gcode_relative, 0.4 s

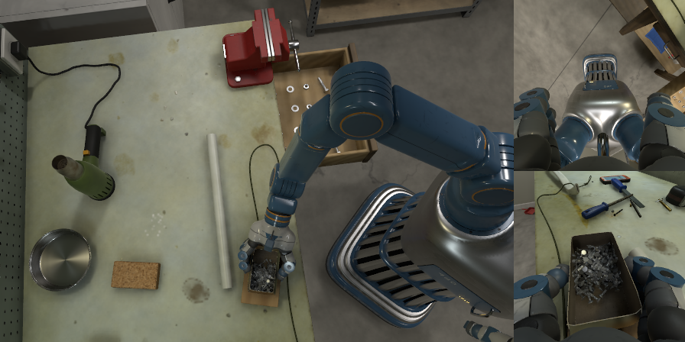R 432 -417 954, 81 31 -49, 33 -94 -5, 62, tips 0 -44 116, 16 36 118, -14 44 117. L 310 -1 1225, 0 0 -100, 0 -100 0, 115, tips 0 72 116, 15 -71 117, -15 -71 117. Camera 463 -396 1944, -20 -17 -96, -61 79 -1

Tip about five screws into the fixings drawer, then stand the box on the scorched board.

T1 G91 G1 X0.4 Y-0.6 Z4.4 A0.0 B0.0 C0.0 S47.0
